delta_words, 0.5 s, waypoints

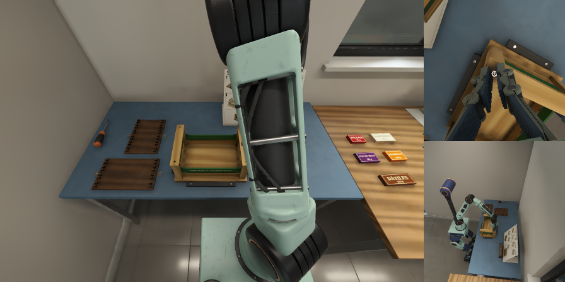R 136 523 496, 0 100 0, 68 0 -73, 9. Base. Head 0 53. Camera 688, 0 79 61, 100 0 0

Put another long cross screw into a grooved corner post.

R left 1 down 1 away 1 cw 63 close 9 B500500500
